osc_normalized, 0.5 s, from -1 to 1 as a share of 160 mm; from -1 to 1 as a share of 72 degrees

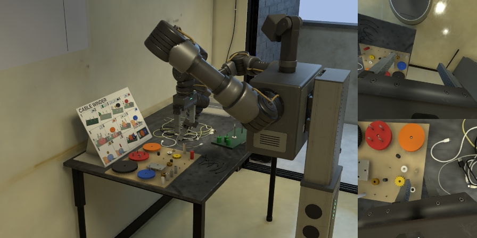R 596 -220 92, 40 13 -91, 32 -95 0, 36. L 377 174 324, 0 0 -100, 0 100 0, 110. Base. Camera -340 1594 925, 44 -83 -34, -89 -46 0

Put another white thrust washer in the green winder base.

[0.186, 0.311, -0.236, 0.001, 0.003, 0.048, 0.34, -0.001, 0.002, -0.001, 0.000, 0.000, 0.000, -1.00, 0.000, 0.000, 0.000]
